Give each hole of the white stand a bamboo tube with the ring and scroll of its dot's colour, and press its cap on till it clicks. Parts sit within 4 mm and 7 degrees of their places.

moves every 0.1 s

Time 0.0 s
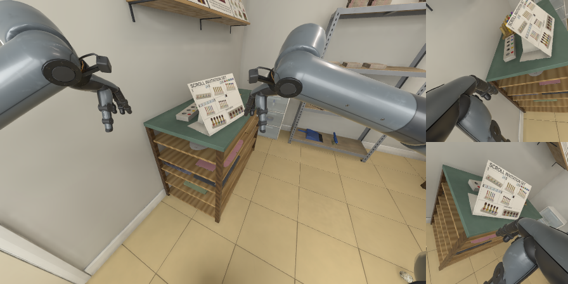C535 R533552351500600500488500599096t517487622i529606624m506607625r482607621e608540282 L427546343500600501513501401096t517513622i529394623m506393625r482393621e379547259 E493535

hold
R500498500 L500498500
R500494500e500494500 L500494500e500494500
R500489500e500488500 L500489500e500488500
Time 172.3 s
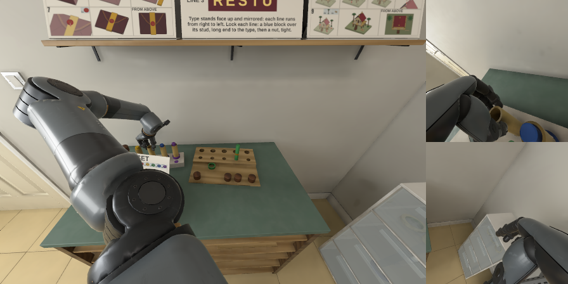C537 R627551258500600500579500561096t517487622i529606623m506607625r482607621e606539158 L411627400501600502588500452024t517473623i525432625m506431625r486457557e418530314 E552537

Lt500501500i500498500m500499500
Lt501501500i500498500m500498500
Lt501502500i500497500m500497500
Lt500506500i500495500m500494500r500501504
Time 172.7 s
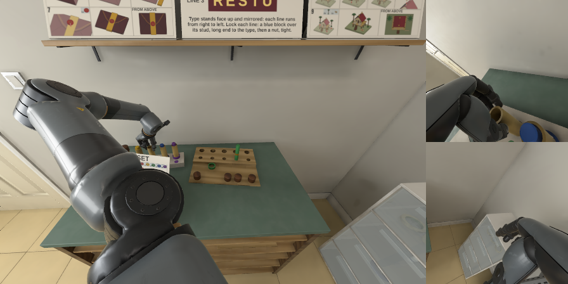C537 R627551258500600500579500561096t517487622i529606623m506607625r482607621e606539158 L411627400501600502588500452029t517475623i526429625m506429625r486457557e417531313 E552537

L500498500i500497500m500496500r500502506
L500489500m500499500r500502507
L501478499t500503500i500499500m500499500r500501505
L506466498500499500500t500507500i501494500m500495500r500500504
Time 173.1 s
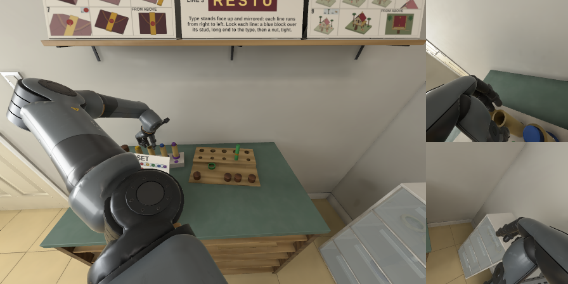C537 R627551258500600500579500561096t517487622i529606623m506607625r482607621e606539158 L412623400501600502588500452038t517480623i526426625m506425625r487460564e416530311 E552537

L514460498500497500500
L529471497500495500500r500500502
L543487496499493500500
L550501496499492501500e510506518
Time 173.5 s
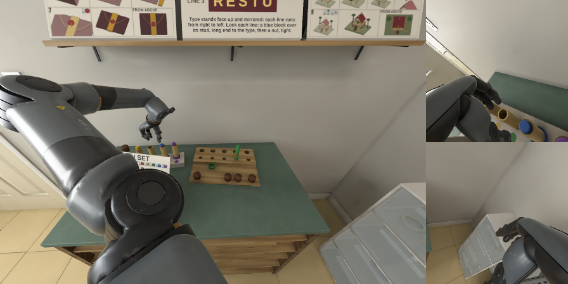C537 R627551258500600500579500561096t517487622i529606623m506607625r482607621e606539159 L423610399501600502591500458050t517486623i527420625m506420625r487460566e416528310 E552537

L551509495499491501500
L551511495500491500500
L551510494500492500500
L551510493500492500500
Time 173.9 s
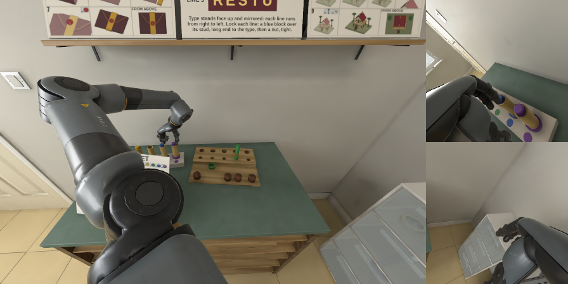C537 R627551258500600500579500561096t517487622i529606623m506607625r482607621e606539158 L446614396500600502596500471050t517486623i527420625m506420625r487460567e423531320 E552537

L550510494499491500500
L550510495499491500500
L550510495500492500500
L550510494500492500500
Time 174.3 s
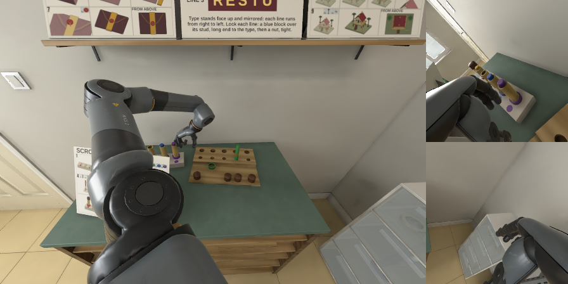C537 R627551258500600500579500561096t517487622i529606623m506607625r482607621e606539158 L468618393500600502599500484050t517486623i527420625m506420625r487460567e435535331 E552537

L550510494500492500500
L550512494500492500500e539510520
L547516495500492500500e540513518
L539521496500493500500e536515514
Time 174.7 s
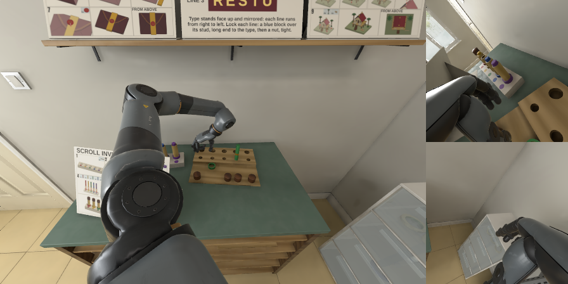C537 R627551258500600500579500561096t517487622i529606623m506607625r482607621e605539158 L490624391499600502600501497050t517486623i527420625m506420625r487460567e451541340 E552537

L528527496500495500500
L519530498500497500500
L511532499
L505527499500499499500
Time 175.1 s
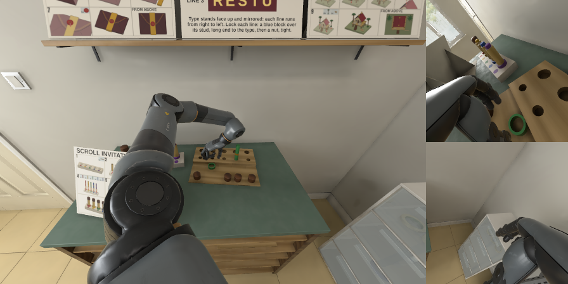C537 R627551258500600500579500561096t517487622i529606623m506607625r482607621e605539158 L499637390499600501600501502050t517486623i527420625m506420625r487460567e463548344 E552537

L501519500
L500509500
L500502500
hold
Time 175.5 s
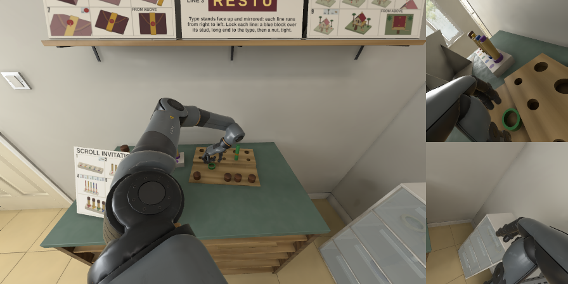C537 R627551258500600500579500561096t517487622i529606623m506607625r482607621e606539158 L500642390499600501600501503050t517486623i527420625m506420625r487460567e464551344 E552537

hold
L498507502
L496514504
L495519504
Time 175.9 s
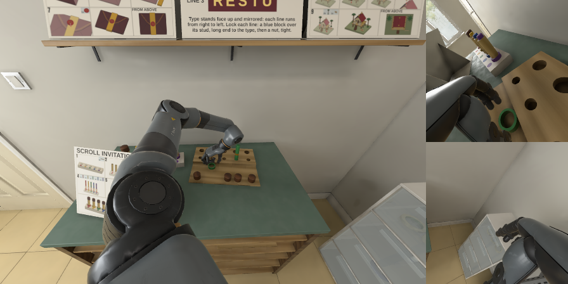C537 R627551258500600500579500561096t517487622i529606623m506607625r482607621e605539158 L498646391499600501600501503050t517486623i527420625m506420625r487460567e465553344 E552537

L497520503
L498517502
L500513500t500496500i500503500m500503500
L500507500t500491500i499508500m500509500
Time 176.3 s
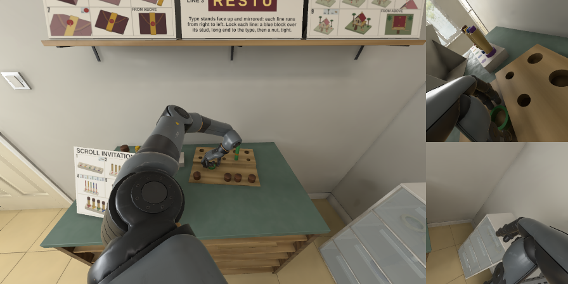C537 R627551258500600500579500561096t517487622i529606623m506607625r482607621e605539158 L498653391499600501600501503047t517485623i526422625m506421625r487460567e467557344 E552537

L500504499t500498500i500502500m500503500
Lt501490499i500504499m500504499r500500499
Lt502479496i499509498m500509497r500500497
Lt503467490i499516496m500515495
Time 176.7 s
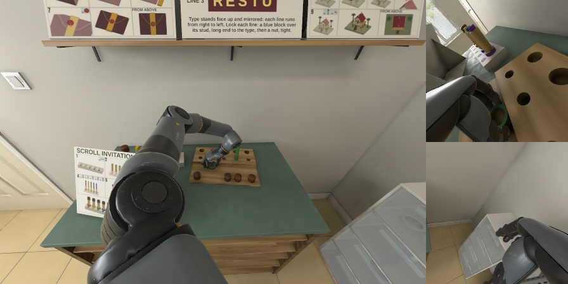C537 R627551258500600500579500561096t517487622i529606623m506607625r482607621e605539159 L498654392500600501600500503036t517479623i526426624m506426624r487460565e468557345 E552537

Lt503468490i499516497m500516495r500500497
L499499500t503467489i499517496m500517494r500500497
L499489500m500518494r500500497
L499476500500501500500r500500497
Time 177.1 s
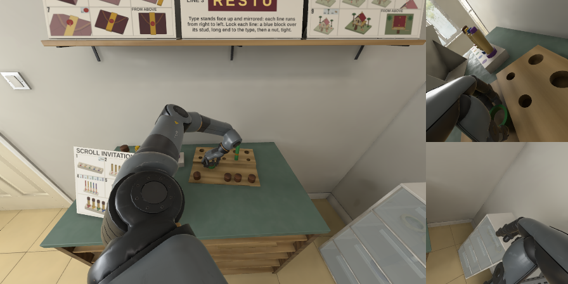C537 R627551258500600500579500561096t517487622i529606623m506607625r482607621e605539158 L498650391500600501600500503035t516478623i526427624m506426624r487460561e467556344 E552537

L495463499500503500500r500500497
L489456498500505501500
L478457496499508501500t504468489m500517494r500499498
L469463494497512501500
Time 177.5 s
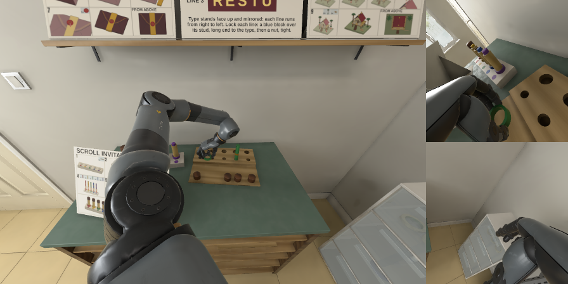C537 R627551258500600500579500561096t517487622i529606623m506607625r482607621e605539159 L490632390499600501600501492035t516478623i526427624m506426624r487459558e456545342 E552537

L462473493497515502500
L458482493497517502500t504469490i499516496m500516495r500499499
L457488495497517501500
L457489497497517502500
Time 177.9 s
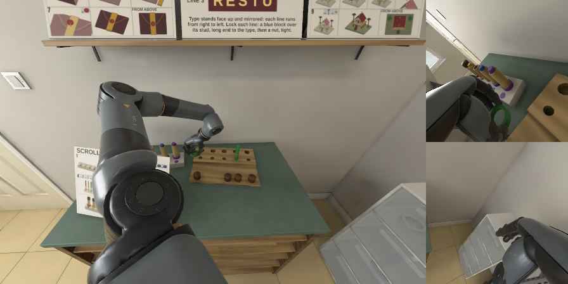C537 R627551258500600500579500561096t517487622i529606623m506607625r482607621e606539158 L472625388497600498594502467035t516478623i526427624m506426624r487458557e438537334 E552537

L457489499498517502500
L458489501498517501500
L458489504497517501500
L458489506497517502500e474492470
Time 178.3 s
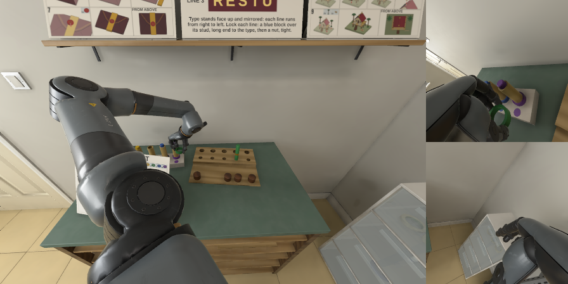C537 R627551258500600500579500561096t517487622i529606623m506607625r482607621e606539159 L453620389493600495582503443035t516478623i526427624m506426624r487458557e424531321 E552537

L458489507498517502500t504470490i499515496r500499499
L459489508498518501500
L458488509498518501500
L459488511498517501500
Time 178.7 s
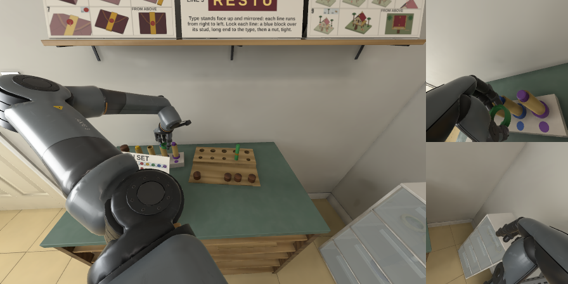C537 R627551258500600500579500561096t517487622i529606623m506607625r482607621e606539159 L435615393489599494564502423035t516478623i526427624m506426624r486457556e415527308 E552537

L459489513498517501500e488498479
L459490514498518501500e489501481
L462491514498517501500e493502487
L466495513498514501500e496503494
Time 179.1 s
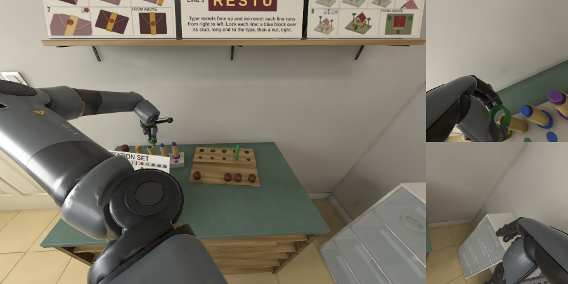C537 R627551258500600500579500561096t517487622i529606623m506607625r482607621e606539159 L417611399486599494542500409035t516478623i526427624m506426624r486457556e411527301 E552537

L478504509499509501500
L490512504500505501500
L498511502501502500500
L500506500
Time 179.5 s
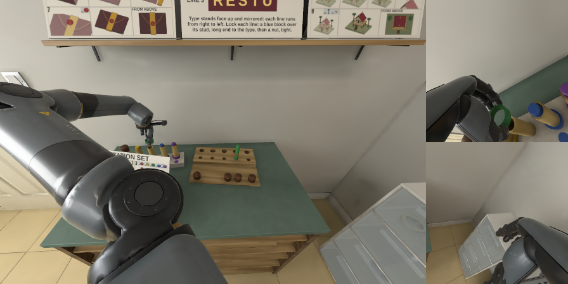C537 R627551258500600500579500561096t517487622i529606623m506607625r482607621e605539158 L413615401485599495536500407035t516478623i526427624m506426624r486457556e411528301 E552537

hold
hold
hold
hold
L502508500498500504500
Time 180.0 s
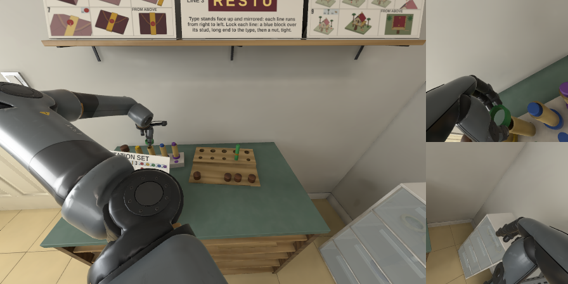C537 R627551258500600500579500561096t517487622i529606623m506607625r482607621e606539158 L413615401485599495536501407035t516478623i526427624m506426624r486457556e411528302 E552537

L503516499496499509500
L505516500494499512500
L505511502494500514500t505470490
L503507501497500510500
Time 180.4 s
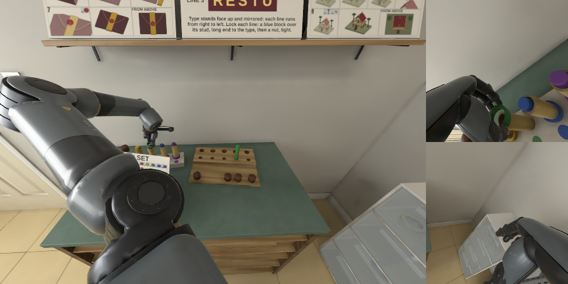C537 R627551258500600500579500561096t517487622i529606623m506607625r482607621e605539158 L414621400469594487536499407035t517478623i526427624m506426624r486457556e416528310 E552537

L501504500
L497502498
L494501497500500499500
L493500497502500493500
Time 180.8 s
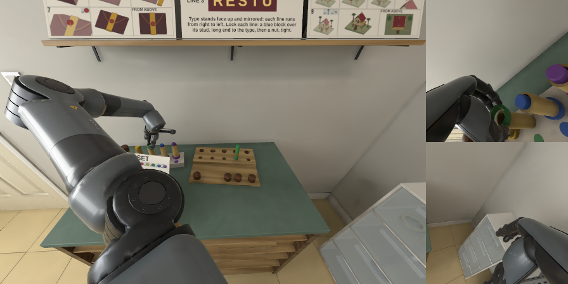C537 R627551258500600500579500561096t517487622i529606623m506607625r482607621e606539159 L413622400466593487537500407035t518478623i526427624m506426624r486457556e417529311 E552537

L493500497505500487500e488501482
L493501497507500484500
L496502498507500482500
L497504499506500482500
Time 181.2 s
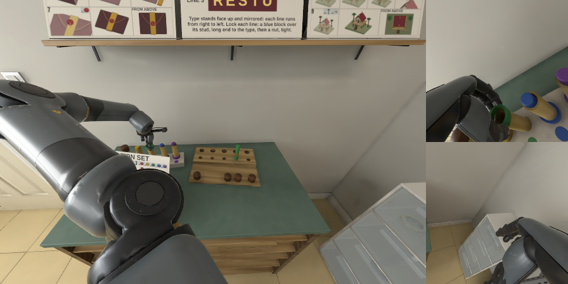C537 R627551258500600500579500561096t517487622i529606623m506607625r482607621e606539159 L412623399488599495537500407035t518478623i526427624m506426624r486457556e412529304 E552537

L498505499506500485500e494502489
L499503500505500491500e497500494
hold
hold
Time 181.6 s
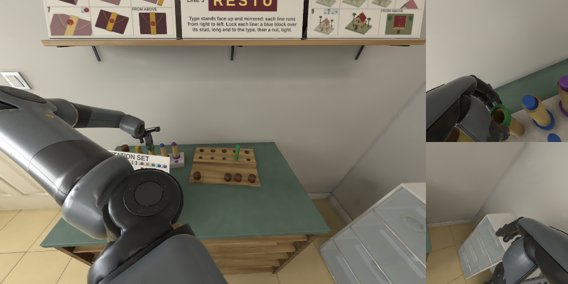C537 R627551258500600500579500561096t517487622i529606623m506607625r482607621e606539158 L412624400503600501536500407035t518478623i526427624m506426624r486457556e410530301 E552537

hold
L500511500e505498509
L500524500e509499517
L500533500e511503522
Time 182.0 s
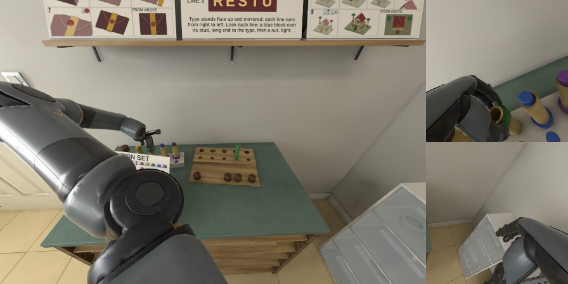C537 R627551258500600500579500561096t517487622i529606623m506607625r482607621e606539159 L412629400503600501536500407035t518478623i526427624m506426624r486457556e412530305 E552537

L500535500t502476494i499512498m500512497
L499529500t500492498i500504499m500504499
L499521500t500501500i500499500m500499500
L499510500t500501500i500499500m500499500
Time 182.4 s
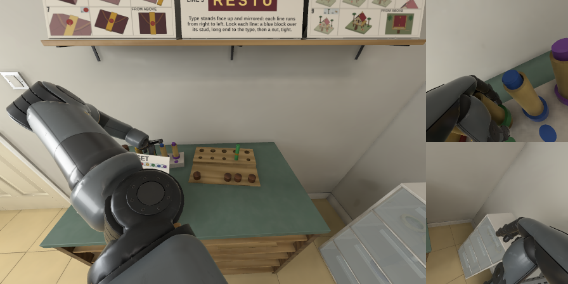C537 R627551258500600500579500561096t517487622i529606623m506607625r482607621e606539158 L411642399503600501536500407037t518479623i526426624m506425625r486457556e417532313 E552537

Lt500501500i500498500m500498500
Lt500501500i500498500m500498500
Lt500506500i500495500m500495500r500501502
Lr500501505
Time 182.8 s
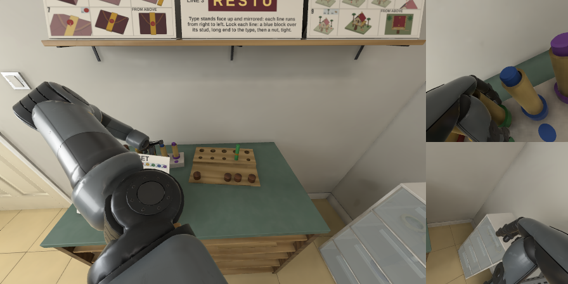C537 R627551258500600500579500561096t517487622i529606623m506607625r482607621e606539159 L411643400503600501536500407043t518482623i526423624m506422625r486457557e417532314 E552537

Lt500504500m500498500r500501505
L500498500i500501500m500501500r500501505
L501489500t499499500i500501500r500501505
L501477499r500501504
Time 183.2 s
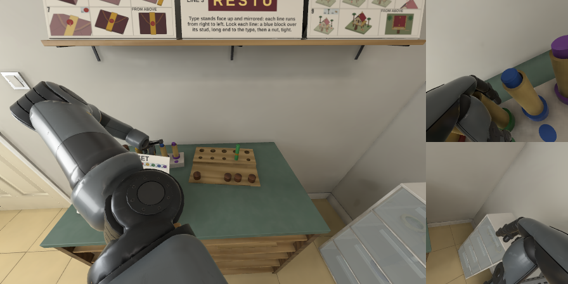C537 R627551258500600500579500561096t517487622i529606623m506607625r482607621e606539158 L412641400503600501536500407048t517486623i526421624m506421625r487459563e416532312 E552537

L500464499r500501503
L500454500r500501502
L502449500e488492471
L507450500t500498500i500502500m500503500e491492474
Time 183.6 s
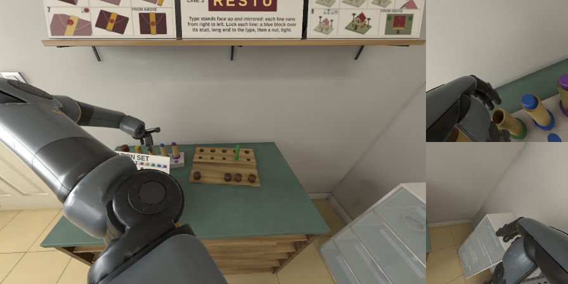C537 R627551258500600500579500561096t517487622i529606623m506607625r482607621e606539159 L412622400502600502537501407047t517485623i526421624m506421625r487460566e411527301 E552537

L520458500499498500500t500495500i500505500m500505500e498489485
L534468501499496500500m500505500e504488496
L546482502500494500500t500496500i500505500m500505500e508490506
L552494501500494500500t500496500i500504500m500505500e510494515
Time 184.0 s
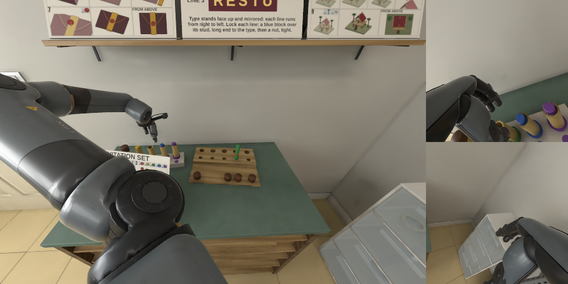C537 R627551258500600500579500561096t517487622i529606623m506607625r482607621e606539159 L425608400502600502542501409037t517480623i526426624m506427625r487460567e412522298 E552537

L553501501499494500500i500504500e510499520
L552502501499494500500t500501500i500499500m500501500e510503522
L552502501500494500500t501494499i500503500m500503499r500500499e511506524
L552502501500494501500t500499500i500501500m500501500r500499500
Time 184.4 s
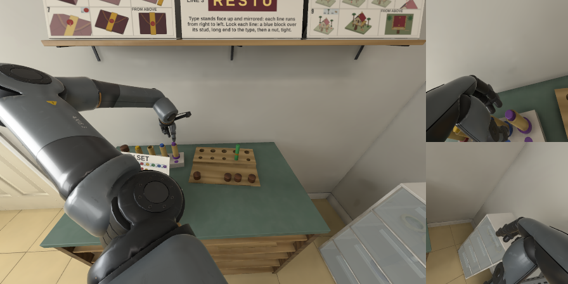C537 R627551258500600500579500561096t517487622i529606623m506607625r482607621e606539158 L448608400502600501550500413032t517478623i526429624m506430624r487460566e417523307 E552537

L552502501500493501500t500496500m500502500
L553502500499493500500t501490498i500505499m500505499r500500498
L553502500499494500500t500500501i500500501m500499500r500501500
L552501501500494501500i500499500
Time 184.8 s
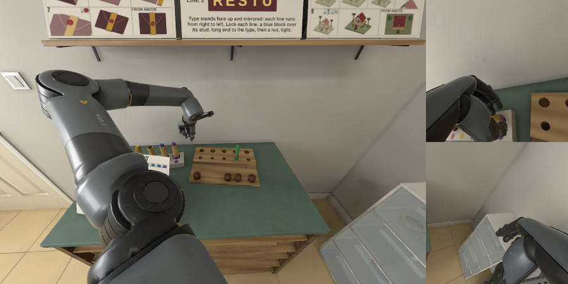C537 R627551258500600500579500561096t517487622i529606623m506607625r482607621e605539158 L471609400502600501559500419021t518470622i525433624m506434624r487460565e425528321 E552537

L552501501500494501500t499506501
L552501501500494500500i500499500
L552501501500494500500
L552502500500494501500
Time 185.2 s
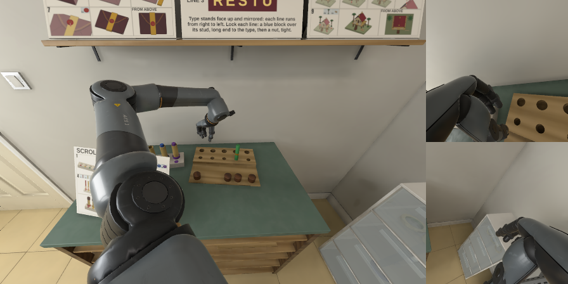C537 R627551258500600500579500561096t517487622i529606623m506607625r482607621e606539158 L494609400501600501566500425029t517476624i526430625m506431624r487460566e438536333 E552537

L553502500500494501500e543516523
L553502501501494500500e545513519
L552501501501494500500
L551502500500494500500
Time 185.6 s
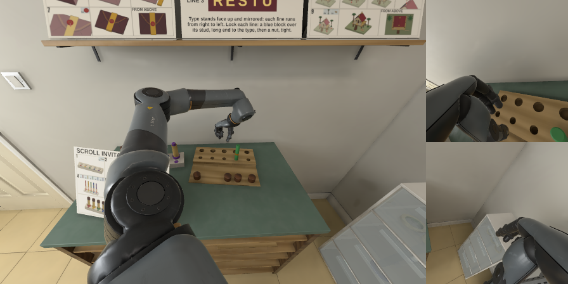C537 R627551258500600500579500561096t517487622i529606623m506607625r482607621e605539158 L517610401500600501573500432030t517476624i526430625m506431624r487460566e458543342 E552537

L548503500500495500500
L542506500501495500500
L527511500501497500500
L510514500
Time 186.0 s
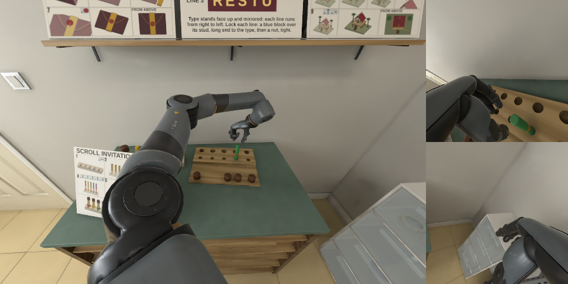C537 R627551258500600500579500561096t517487622i529606623m506607625r482607621e605539158 L535613400500600501578501437030t517476624i526430625m506431624r487460566e476549344 E552537

L501510500
hold
L499500500500500500500
L500499500
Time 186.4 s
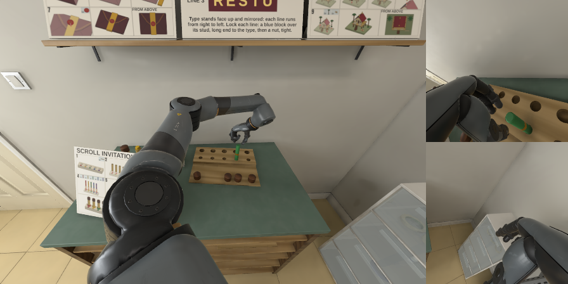C537 R627551258500600500579500561096t517487622i529606623m506607625r482607621e606539158 L535616401500600501578501437030t517476624i526430625m506431624r487460566e477550344 E552537

hold
hold
hold
L500510505
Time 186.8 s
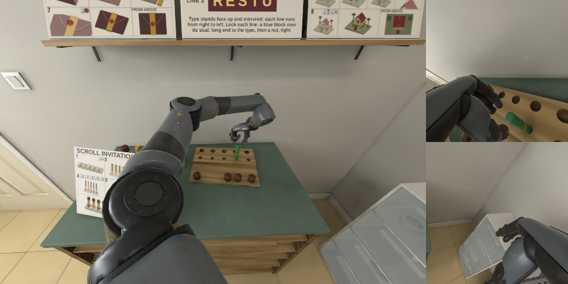C537 R627551258500600500579500561096t517487622i529606623m506607625r482607621e605539158 L535615401500600501578501437030t517476624i526430625m506431624r487460566e477550344 E552537

L500519509
L500522507
L500519503t500497500i500503500m500502500
L500512501t500491500i499509500m500508500
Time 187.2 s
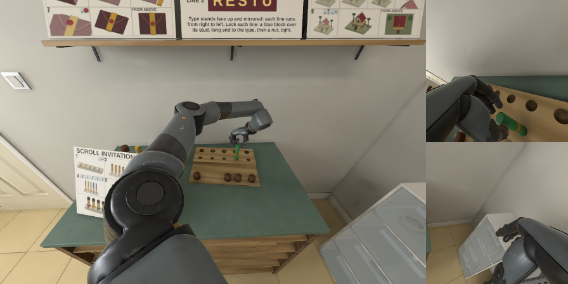C537 R627551258500600500579500561096t517487622i529606623m506607625r482607621e605539158 L535624403500600501578501437029t517476624i526431625m506431624r487460566e480554344 E552537

L500505500t500496500i500502500m500501500r500499500
L499501499t501486497i499507498m500506498r500499499
Lt500498500i500504500m500503500r500500501
Li500502500r500500501
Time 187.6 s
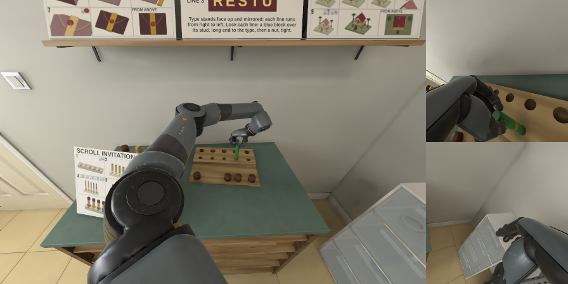C537 R627551258500600500579500561096t517487622i529606623m506607625r482607621e606539158 L535625403500600501578501437016t517468623i525437624m506436624r487460566e480554344 E552537

Lt501492498i500504499m500503499r500500499
L500500500t503477491i499509496m500508496r500500497
Lt504468486i499513495m500512494
L500498500t504471487i499514495m500513494r500500497
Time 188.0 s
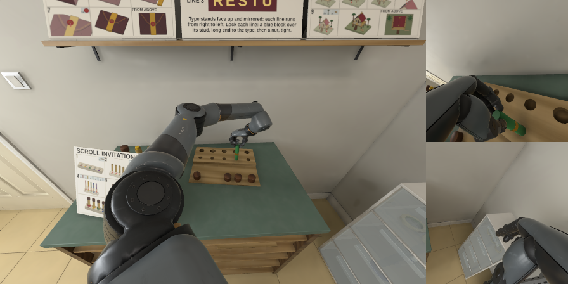C537 R627551258500600500579500561096t517487622i529606623m506607625r482607621e606539158 L535625403500600501578501437013t517466622i525437624m506436624r487460564e480554344 E552537

L500487500t504470487i499517494m500516493r500500497
L497476498r500500497
L483473491500499500500r500500497
L466477484t503472487i499515494m500515493r500500497
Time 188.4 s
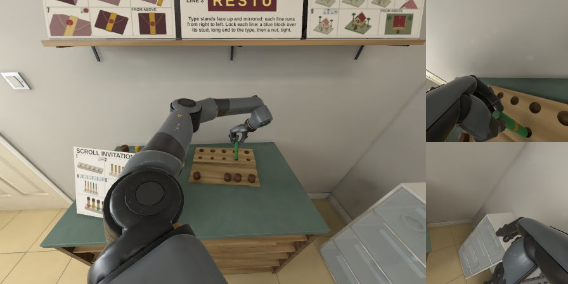C537 R627551258500600500579500561096t517487622i529606623m506607625r482607621e605539158 L532617402500600501578501438012t517466623i525438624m506437624r487460561e474550344 E552537

L455482480499498500500t503473489i499515495m500514494
L450485480499497500500t503475489i499514495r500499498
L449486481m500513494
L449487482499498500500t503476490i499513495r500499499
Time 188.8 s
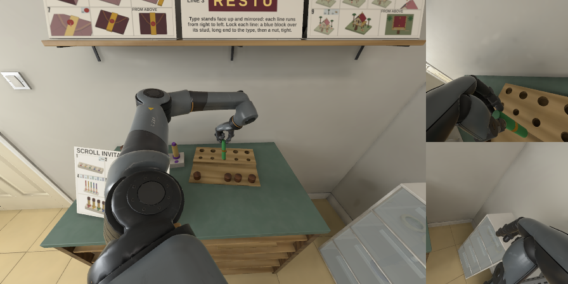C537 R627551258500600500579500561096t517487622i529606623m506607625r482607621e606539158 L512610393500600502580501440012t517466623i525438624m506436624r487459558e453542341 E552537

L448486484499497501500r500499499
L447486487499497501500
L447486490
L446486492499498500500
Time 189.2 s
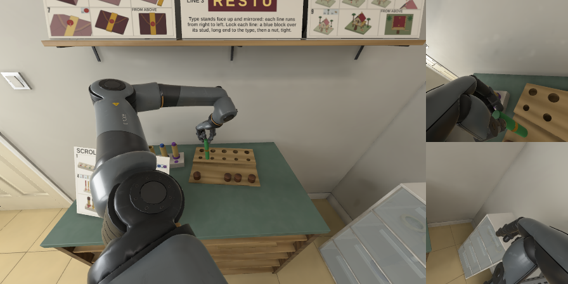C537 R627551258500600500579500561096t517487622i529606623m506607625r482607621e606539158 L489604388500600501582501442012t517466623i525438624m506436624r487458557e434533330 E552537

L446486495499497500500
L446486497
L447486499499498501500e475488467
L447486502499497501500e479492470
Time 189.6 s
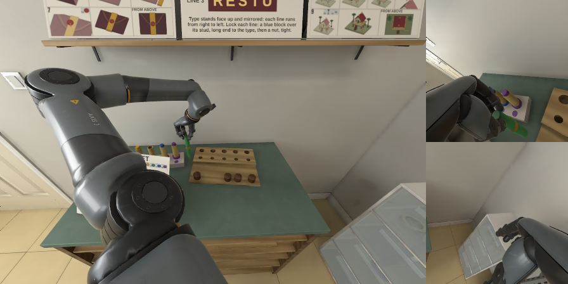C537 R627551258500600500579500561096t517487622i529606623m506607625r482607621e606539159 L465598387499600501584501445012t517466623i525438624m506436624r487458557e421526316 E552537

L447486506
L447486508500498500500
L447487509500497500500
L448486512
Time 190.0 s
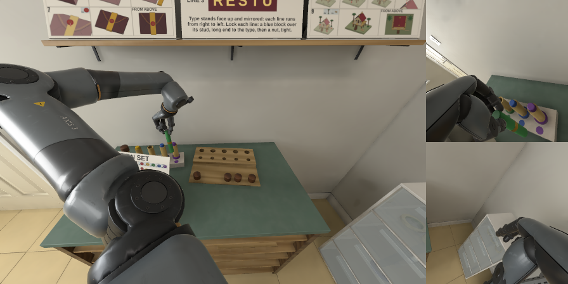C537 R627551258500600500579500561096t517487622i529606623m506607625r482607621e606539159 L441592390500600500586500448012t517466623i525438624m506436624r487458557e415522304 E552537

L449487514500498501500e494500488
L449487516500498501500e495502493
L451489518500498500500e498502498
L457493517501498500500e500502502
